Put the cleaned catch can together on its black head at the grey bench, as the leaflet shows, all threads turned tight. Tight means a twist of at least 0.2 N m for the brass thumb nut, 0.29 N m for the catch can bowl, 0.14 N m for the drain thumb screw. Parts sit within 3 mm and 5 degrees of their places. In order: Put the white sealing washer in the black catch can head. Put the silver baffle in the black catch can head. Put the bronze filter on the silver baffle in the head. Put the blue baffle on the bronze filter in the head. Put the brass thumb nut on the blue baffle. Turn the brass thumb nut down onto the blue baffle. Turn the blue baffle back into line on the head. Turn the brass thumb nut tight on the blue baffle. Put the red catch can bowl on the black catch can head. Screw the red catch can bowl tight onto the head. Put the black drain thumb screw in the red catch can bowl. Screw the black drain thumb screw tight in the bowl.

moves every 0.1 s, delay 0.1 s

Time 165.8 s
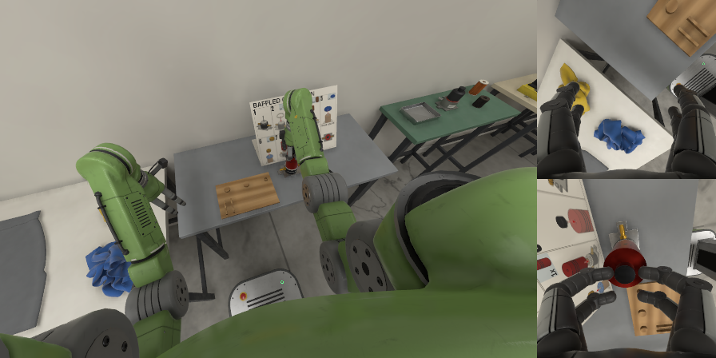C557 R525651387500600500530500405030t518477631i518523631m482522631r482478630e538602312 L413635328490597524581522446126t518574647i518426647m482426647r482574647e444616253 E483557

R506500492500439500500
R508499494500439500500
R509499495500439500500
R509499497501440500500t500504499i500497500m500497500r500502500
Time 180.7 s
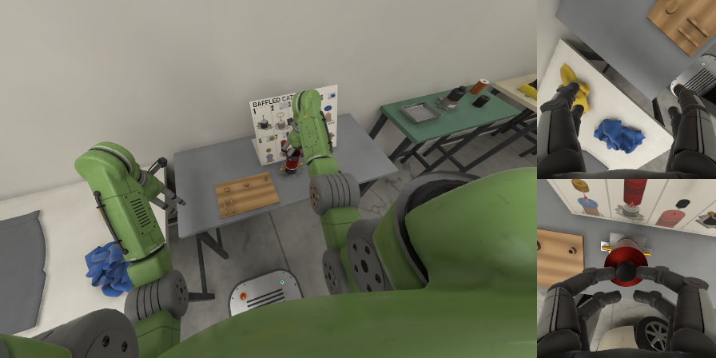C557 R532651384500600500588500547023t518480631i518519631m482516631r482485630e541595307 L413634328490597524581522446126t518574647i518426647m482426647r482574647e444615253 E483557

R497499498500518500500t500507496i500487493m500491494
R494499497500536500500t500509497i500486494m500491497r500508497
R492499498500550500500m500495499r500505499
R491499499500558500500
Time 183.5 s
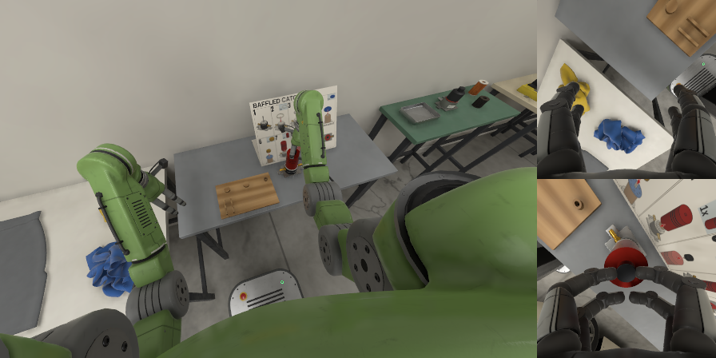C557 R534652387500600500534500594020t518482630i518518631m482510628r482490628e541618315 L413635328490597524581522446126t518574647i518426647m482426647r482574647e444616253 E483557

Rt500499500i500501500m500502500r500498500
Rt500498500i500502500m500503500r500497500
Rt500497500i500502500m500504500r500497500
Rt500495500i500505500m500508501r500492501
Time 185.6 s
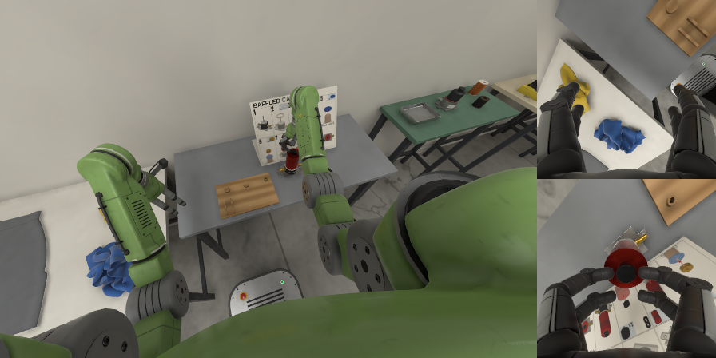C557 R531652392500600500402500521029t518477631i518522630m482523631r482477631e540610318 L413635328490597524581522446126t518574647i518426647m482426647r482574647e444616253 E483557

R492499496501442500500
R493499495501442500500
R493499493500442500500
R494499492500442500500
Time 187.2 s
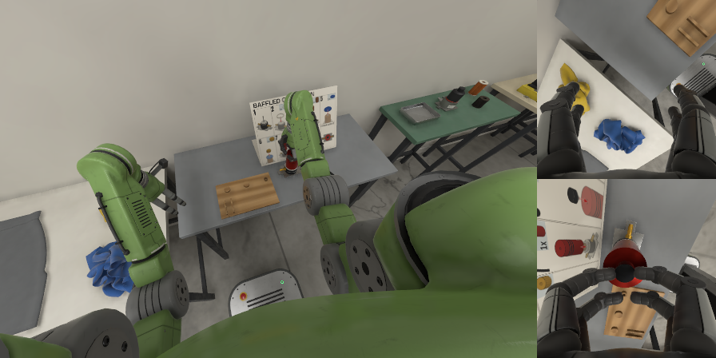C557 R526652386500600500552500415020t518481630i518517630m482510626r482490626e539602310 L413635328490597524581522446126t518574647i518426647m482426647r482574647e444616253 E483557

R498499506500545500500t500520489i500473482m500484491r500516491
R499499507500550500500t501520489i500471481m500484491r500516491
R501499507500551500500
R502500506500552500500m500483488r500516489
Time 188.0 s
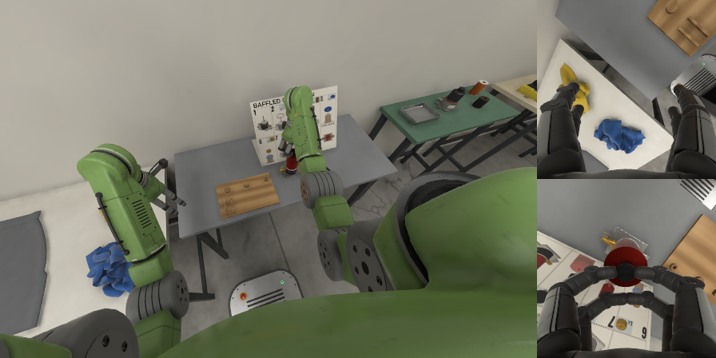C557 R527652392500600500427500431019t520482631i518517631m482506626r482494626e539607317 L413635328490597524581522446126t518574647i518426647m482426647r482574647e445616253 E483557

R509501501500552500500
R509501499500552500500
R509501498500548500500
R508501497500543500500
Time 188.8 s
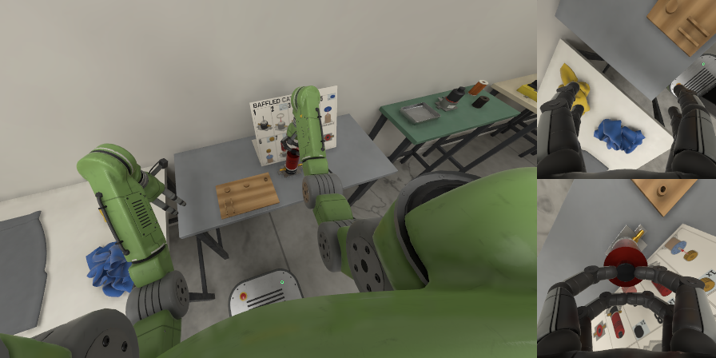C557 R532652392500600501415499553019t520482631i518517631m482506626r482494626e541613319 L413635328490597524581522446126t518574647i518426647m482426647r482574647e444616253 E483557

R504501495500527500500
R503501494500527500500e501501496 Le500501501
R503501494500527500500i501470479
R503501494500526500500i501470478
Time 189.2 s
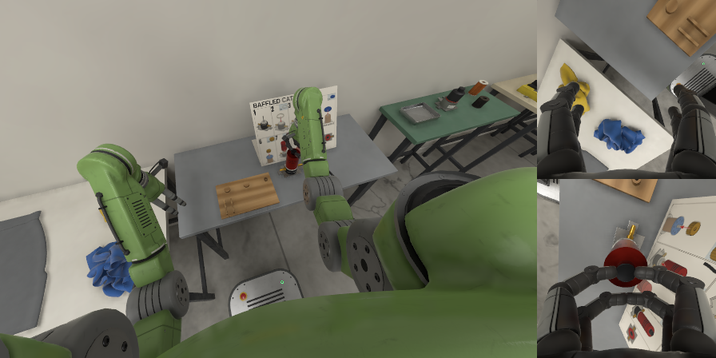C557 R534653391499600500442499582019t520482630i518517631m482506626r482494626e541614318 L413636328490597524581522446126t518574647i518426647m482426647r482574647e444617253 E483557

R502501495500520500500i501470478
R502500496500514499500i501470478
R502500497500510499500i502470478
R502500497499509500500i502470478
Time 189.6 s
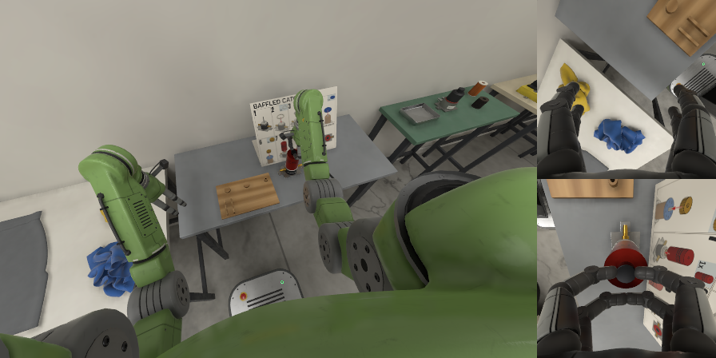C557 R534653390500600501469499595019t520482631i518517631m482506626r482494626e542616317 L413636328490597524581522446126t518574647i518426647m482426647r482574647e445617253 E483557

R503501497500509500500i502470478
R501499499500500500500i502470478
R501499499500496500500i502470478
Rt498519488i502470478
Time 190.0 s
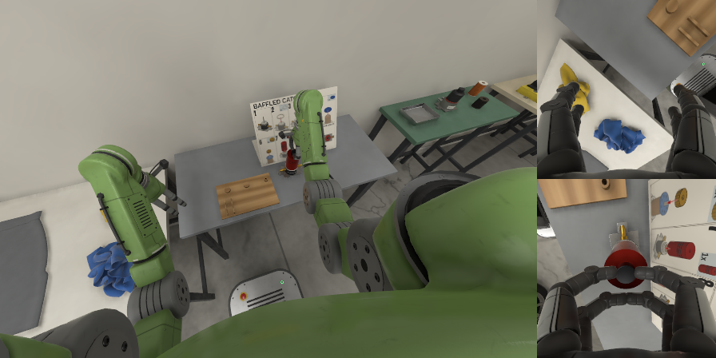C557 R534653389500600500476500597019t520482631i518517631m482506626r482494626e542616317 L413636328490597524581522446126t518574647i518426647m482426647r482574647e445617253 E483557

Ri502470478
Ri502470478
Rt501520488i502470478
R502499498500507500500i502470478
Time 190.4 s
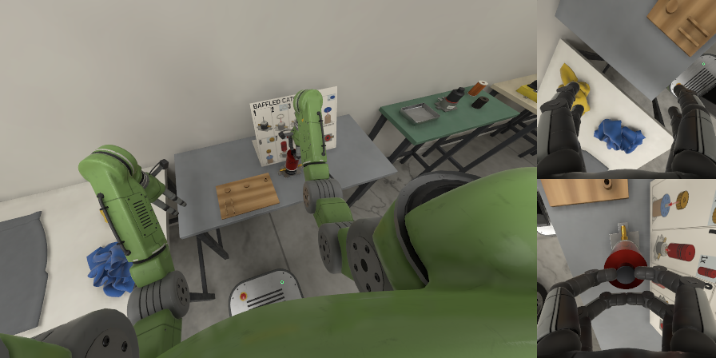C557 R534653389500600500475500597019t517482631i518517631m482506626r482494626e542616316 L413636328490597524581522446126t518574647i518426647m482426647r482574647e445617253 E483557

R502499496500518499500i502470478e500497498 Le499501501
R502500495500525499500i502470478
R503500495500526500500i502470477
R503500496500519500500i502470477
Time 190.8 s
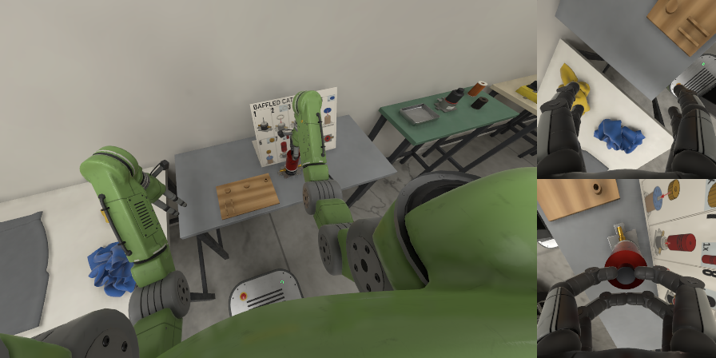C557 R534654388500600500496500600019t519482632i518517631m482506626r482494626e541617316 L413637328490597524581522446126t518574647i518426647m482426647r482574647e445618253 E483557

R503500497500510500500i502470477
Ri502470477
Ri502470477
R501499499500500500500i502470477
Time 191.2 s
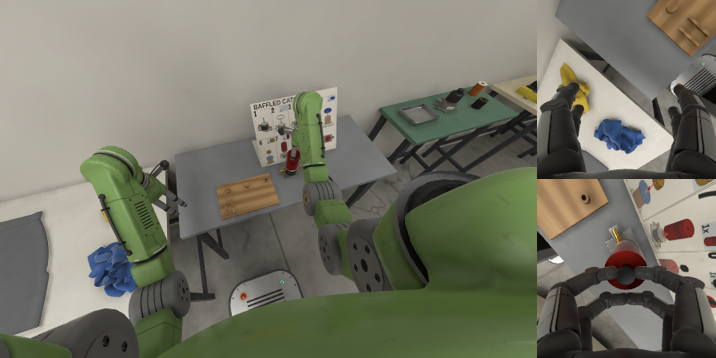C557 R534654388500600500514500599018t519483632i518517631m482506626r482494626e542617315 L413637328490597524581522446126t518574647i518426647m482426647r482574647e445618253 E483557

Ri502470477
Ri502470477
Ri502470477
Ri502470477
R500499499500500500500i502470477
Ri502470477
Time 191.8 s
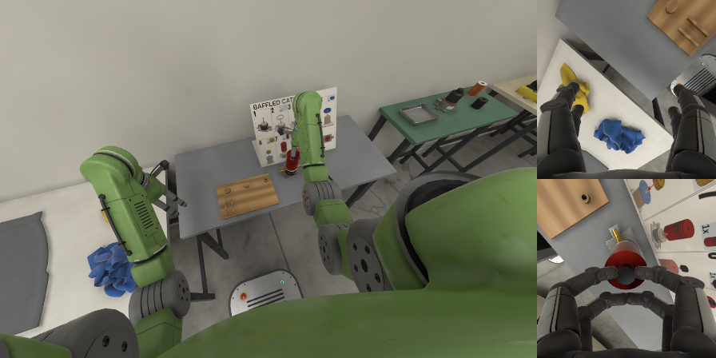C557 R534654388500600500513500599018t519482632i518517631m482506626r482494626e541617315 L413637328490597524581522446126t518574647i518426647m482426647r482574647e444618253 E483557

Rm500484488
hold
Rt499512493i500480488m500490493r500509494
Rt500502499i500496499m500499499r500501499
Rt500499500i500501500m500502500r500498500
Rt500498500m500504500r500496500
Rt500498500i500502500m500504500r500496500
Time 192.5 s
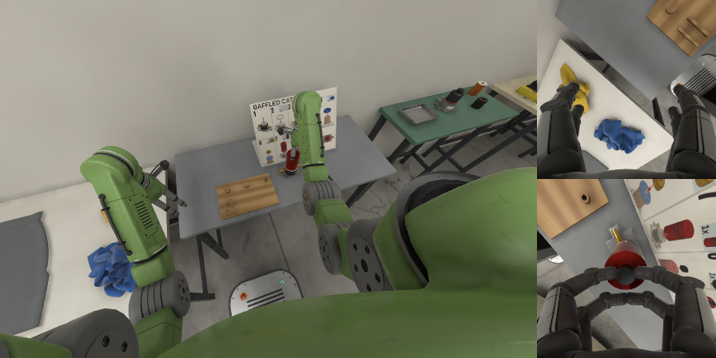C557 R533654388500600500513500599020t519481632i518517631m482507626r482494626e541617316 L413637328490597524581522446126t518574647i518426647m482426647r482574647e444618253 E483557

Rt500497500i500503500
Rt500494499i500508500m500511502r500489502
Rt500495499i500507499m500512503r500488503
Rt500498499i500504499m500511503r500489504
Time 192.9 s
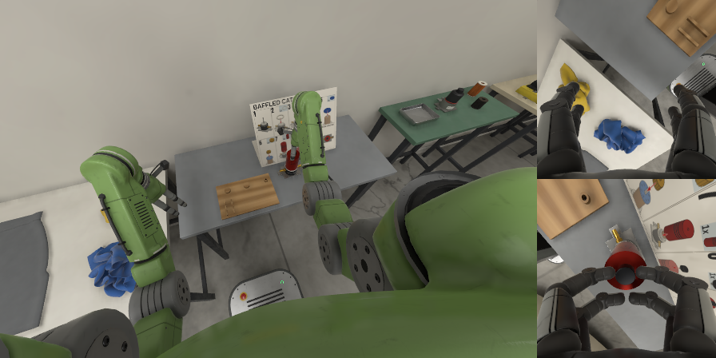C557 R533654388500600500513500599027t519478632i518521631m482511627r482489626e541617316 L413637328490597524581522446126t518574647i518426647m482426647r482574647e444618253 E483557

Rt500501500i500499500m500507503r500493503
Rt500502500i500498500
hold
R501496499t500498500i500502500m500504501r500496501
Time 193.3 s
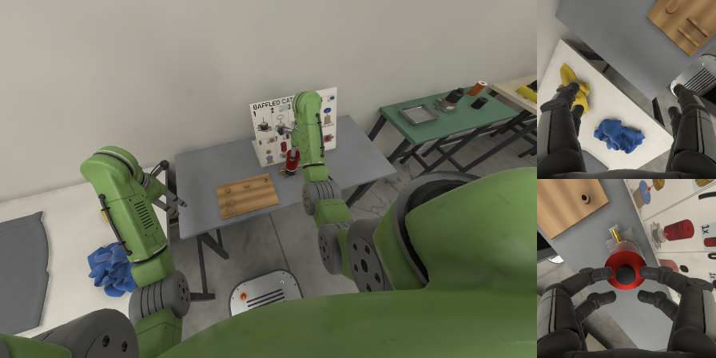C557 R533654388500600500513500599031t519476631i518523631m482523630r482477630e541617316 L413637328490597524581522446126t518574647i518426647m482426647r482574647e444618253 E483557

R502490498500501500500t500492500i500508500m500509500r500491501
R504484498502501500500t500488505i500514507m500514507r500486507
R508481499505500500500t500486511i500517514m500517514r500483514
R510480500509500501500t500482515i500517514m500517514r500483514
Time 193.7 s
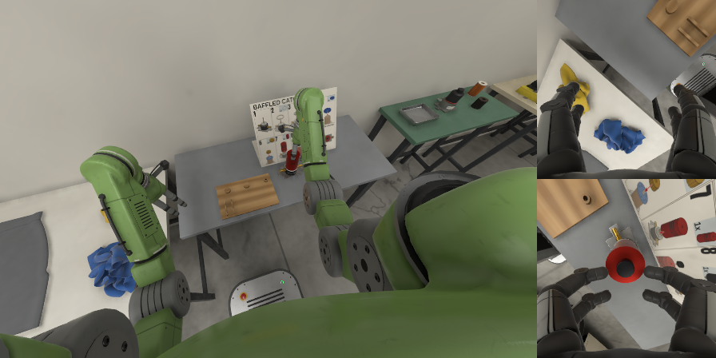C557 R534649388500600502514498599049t519468634i518533634m482533634r482467634e541615315 L413637328490597524581522446126t518574647i518426647m482426647r482574647e444618253 E483557

R510483500513500501500t500481510i500518509m500518509r500482509
R511484501515500501500t500480505i500518504m500518504r500482504
R511485501516500500500t500481501i500519501m500518501r500482501
R515481501515500499500t500482500i500519500m500519500r500481500
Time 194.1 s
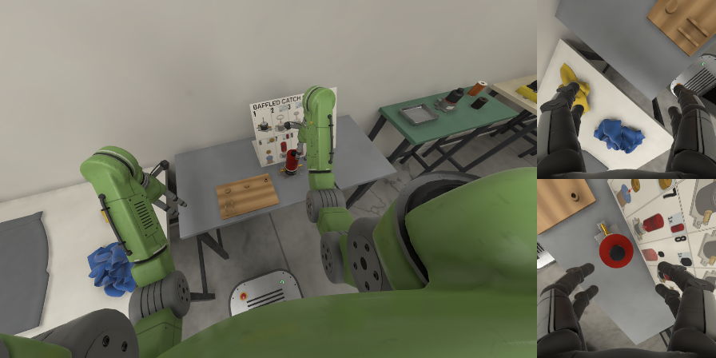C557 R539642389498598521514479597095t519444647i518555647m482555647r482445647e543620311 L413637328490597524581522446126t518574647i518426647m482426647r482574647e444618253 E483557

R522474503512500499500t500488500i500516500m500516500r500484500
R529469505508501498500t500493501
R532470506504501497500t500495500i500504500
R531478505501501497500
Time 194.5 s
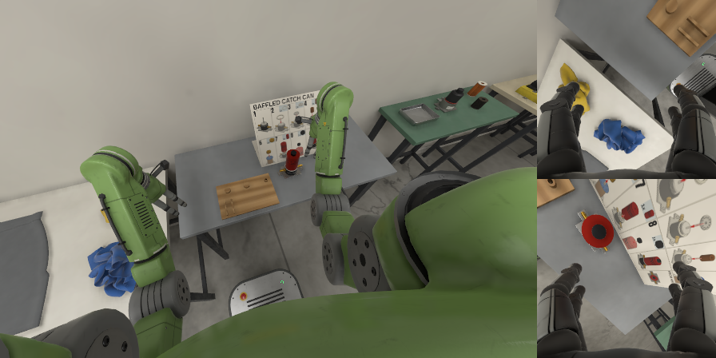C557 R549631392501593536514464592126t519429647i518574647m482574647r482426646e547622309 L413637328490597524581522446126t518574647i518426647m482426647r482574647e444618253 E483557

R524492504500500498500
R516502501
R508504500500500499500
R502503499
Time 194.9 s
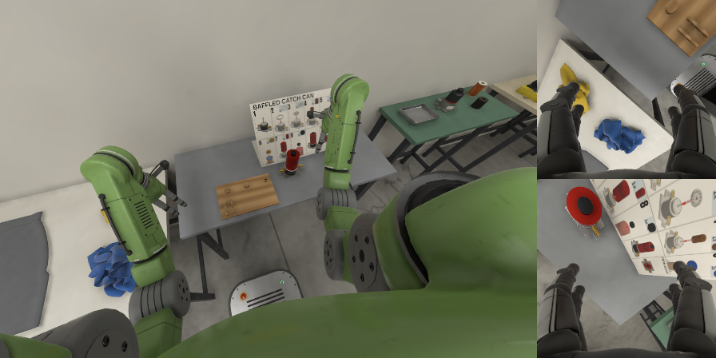C557 R558628393503593536513463592126t519426647i518574647m482574647r482426647e551619311 L413637328490597524581522446126t518574647i518426647m482426647r482574647e444618253 E483557

hold
hold
Re498488489
hold
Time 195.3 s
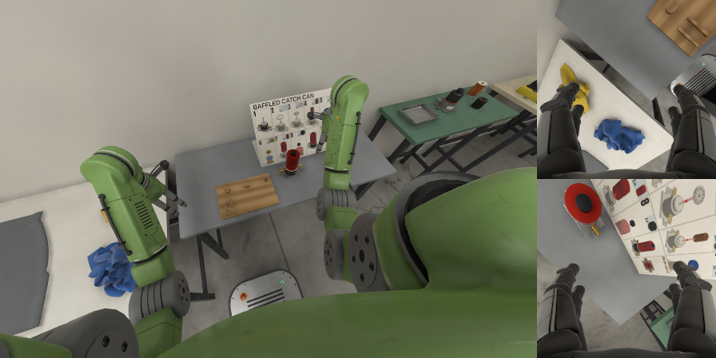C557 R558629394503593536513463592126t519426647i518574647m482574647r482426647e551619311 L413637328490597524581522446126t518574647i518426647m482426647r482574647e444618253 E483557

hold
hold
hold
hold
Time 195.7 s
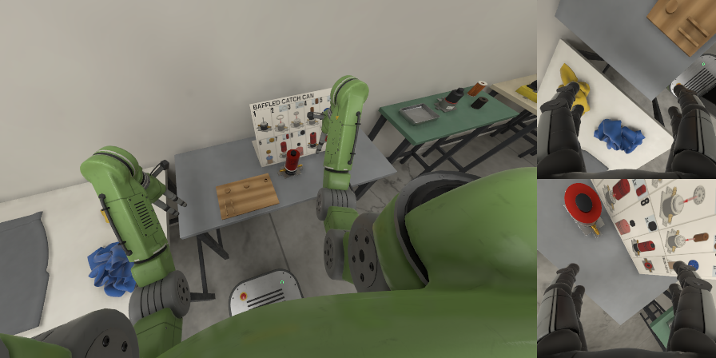C557 R558629394503593536513463592126t519426647i518574647m482574647r482426647e551619311 L413637328490597524581522446126t518574647i518426647m482426647r482574647e444618253 E483557

hold
hold
hold
hold
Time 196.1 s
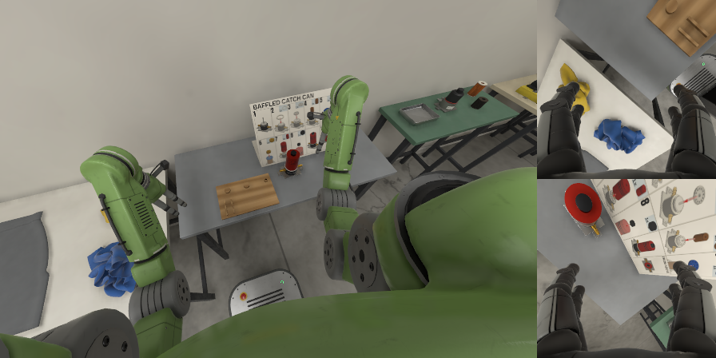C557 R558629394503593536513463592126t519426647i518574647m482574647r482426647e551619311 L413637328490597524581522446126t518574647i518426647m482426647r482574647e444618253 E483557

done
